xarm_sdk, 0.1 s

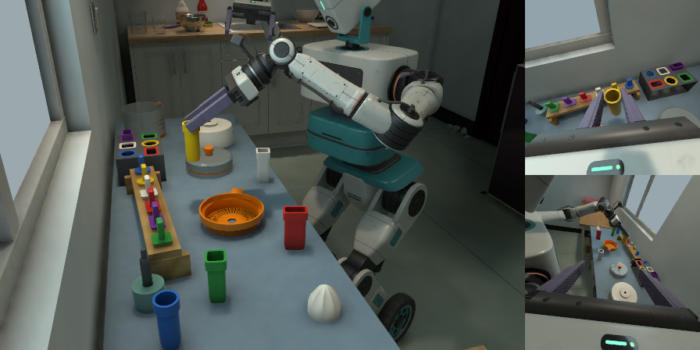R 217 -307 338, 64 64 -42, 74 -67 11, 128. L 654 13 214, 70 -43 -58, -53 -85 -1, 39. Base. Camera 1182 861 546, -60 -68 -43, -75 66 0
right.set_servo_cartesian([217.0, -306.7, 337.9, 165.5, -64.0, 60.9])
right.set_gripper_position(850)
left.set_servo_cartesian([654.4, 13.1, 214.3, -179.5, -54.9, -32.2])
left.set_gripper_position(258)
base.move(0.0, 0.0, 0.0)

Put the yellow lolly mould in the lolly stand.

right.set_servo_cartesian([217.2, -306.8, 338.0, 165.5, -64.1, 60.9])
left.set_servo_cartesian([646.5, -39.6, 214.2, -179.6, -55.4, -38.6])
left.set_gripper_position(192)
